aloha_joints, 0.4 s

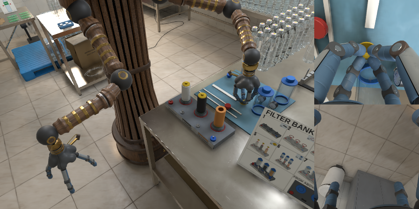R joints -16 58 89 88 -57 -90 -62, 625 -553 -7, 0 0 -100, 99 -17 0, 195, tips 0 -110 179, 109 0 179, 0 109 179, -109 0 179. L joints 66 76 -102 93 71 -76 3, 688 465 49, 7 3 -100, -88 46 -5, 12, tips 0 15 177, 16 0 178, 0 -16 178, -16 0 178. Torso joints 445. Base. Camera 1322 -325 924, -68 26 -69, 43 90 -8
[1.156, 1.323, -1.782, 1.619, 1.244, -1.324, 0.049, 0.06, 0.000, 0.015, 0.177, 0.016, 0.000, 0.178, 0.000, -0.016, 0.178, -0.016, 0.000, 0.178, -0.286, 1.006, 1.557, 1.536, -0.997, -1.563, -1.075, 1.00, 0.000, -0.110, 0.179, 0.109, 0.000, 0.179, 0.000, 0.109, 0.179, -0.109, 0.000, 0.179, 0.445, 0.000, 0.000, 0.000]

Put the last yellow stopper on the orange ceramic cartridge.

[1.143, 1.416, -1.701, 1.693, 1.333, -1.411, 0.097, 0.00, 0.000, 0.012, 0.176, 0.008, 0.000, 0.174, -0.001, -0.009, 0.173, -0.007, 0.000, 0.174, -0.285, 1.005, 1.557, 1.534, -0.997, -1.561, -1.074, 1.00, 0.000, -0.110, 0.179, 0.109, 0.000, 0.179, 0.000, 0.109, 0.179, -0.109, 0.000, 0.179, 0.445, 0.000, 0.000, 0.000]
